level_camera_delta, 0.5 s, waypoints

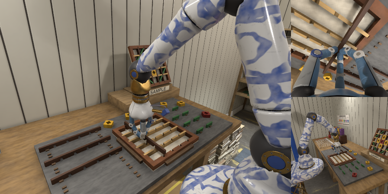R 1 386 538, 5 100 5, -76 7 -65, 2, tips 0 -13 146, 6 5 145, -4 5 146. Base. Camera 452, 2 39 92, 100 -4 0

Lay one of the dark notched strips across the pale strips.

R501506499499502500519t500524485i475484479m525484477
